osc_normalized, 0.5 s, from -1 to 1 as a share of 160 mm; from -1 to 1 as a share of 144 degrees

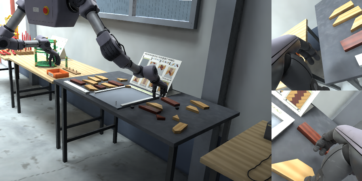R 358 -585 77, 7 -2 -100, 97 -24 7, 57, tips 15 11 124, 24 82 125, 5 83 125, -11 40 66, -27 38 59. L 290 328 145, 0 0 -100, -100 0 0, 60, tips 15 -9 124, 24 -84 125, 5 -84 125, -14 -85 122, -36 -85 110. Base. Camera -1081 -1255 613, 82 48 -30, 53 -85 7

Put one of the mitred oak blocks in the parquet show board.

[-0.033, 0.000, -0.276, 0.000, 0.000, 0.000, -0.18, 0.000, 0.000, 0.000, 0.000, 0.000, 0.000, 0.000, 0.000, 0.000, 0.000, 0.000, 0.000, 0.000, 0.000, 0.000, 0.000, 0.000, 0.000, 0.000, 0.000, 0.000, -0.25, 0.000, 0.000, 0.000, 0.000, 0.000, 0.000, 0.000, 0.000, 0.000, 0.000, 0.000, 0.000, 0.000, 0.000, 0.000, 0.000, 0.000, 0.000]
